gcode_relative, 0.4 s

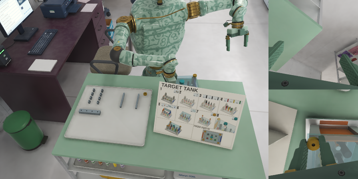R 509 -108 114, -1 0 -100, -100 5 1, 22. L 428 378 231, 38 0 -92, 0 100 0, 110. Base. Camera 1312 -477 1056, -67 13 -73, 28 96 -8

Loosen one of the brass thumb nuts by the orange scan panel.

T1 G91 G1 X-0.3 Y-0.2 Z0.1 A0.0 B-0.1 C24.0 S0.4
